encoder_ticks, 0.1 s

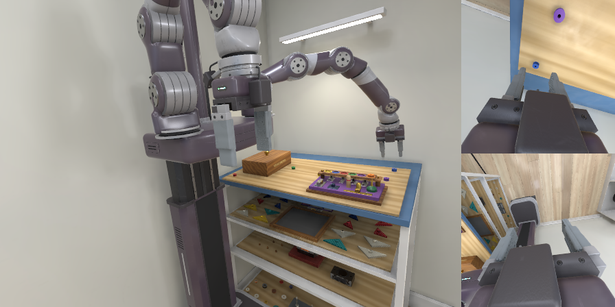R joints 12 -5 28 118 0 39 -12, 332 -246 315, 0 0 -100, 0 -100 0, 94. L joints 43 68 8 63 -20 28 -110, 455 601 106, 7 29 -95, -99 -8 -10, 50. Torso joints 874. Base. Camera 567 -549 405, -66 72 -23, 75 65 -11
2187,1991,2367,3394,2050,2489,1908,94,2532,2821,2141,2765,1816,2365,796,50,874,0,0,2048

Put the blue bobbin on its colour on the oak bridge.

2187,1991,2367,3393,2049,2489,1909,94,2559,2930,2091,2655,1807,2370,580,50,874,0,0,2048
